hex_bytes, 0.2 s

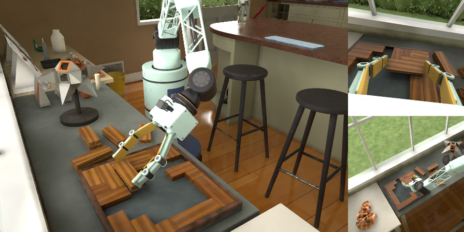R -145 512 703, -68 61 -42, -53 0 85, 133. Base. Camera 581, -1 44 90, 100 2 0

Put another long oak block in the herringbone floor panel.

7DE80081A8008008004B0800800800
